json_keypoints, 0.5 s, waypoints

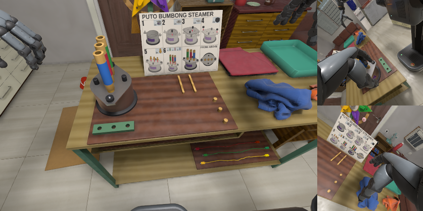R 494 -381 1162, 0 0 -100, 100 0 0, 96, tips 17 -13 122, 29 106 123, 6 107 125, -18 107 121. L 448 311 1124, 1 1 -100, 1 100 1, 61, tips 16 -8 123, 27 -85 125, 6 -86 124, -16 -86 121. Camera 126 -4 1326, 64 -4 -77, -6 -100 0
{"right": {"points": [494.1, -380.9, 1282.3, 436.1, -380.8, 1162.3, 552.1, -380.8, 1162.3], "thumb": [16.8, -12.7, 121.9], "index": [29.1, 106.0, 123.5], "middle": [5.6, 107.0, 124.6], "ring": [-18.0, 106.8, 121.1]}, "left": {"points": [446.7, 309.9, 1244.3, 448.5, 351.4, 1124.7, 447.9, 270.7, 1123.9], "thumb": [16.4, -8.2, 123.5], "index": [27.1, -85.3, 124.9], "middle": [5.6, -85.6, 124.4], "ring": [-16.0, -85.5, 120.9]}}

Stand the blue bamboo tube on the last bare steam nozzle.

{"right": {"points": [494.6, -381.5, 1281.8, 436.6, -381.4, 1161.8, 552.6, -381.5, 1161.8]}, "left": {"points": [444.9, 313.5, 1244.2, 446.2, 356.2, 1124.8, 445.5, 273.8, 1123.7], "thumb": [16.4, -7.2, 123.5], "index": [26.9, -86.2, 124.9], "middle": [5.6, -86.5, 124.4], "ring": [-15.9, -86.4, 120.9]}}
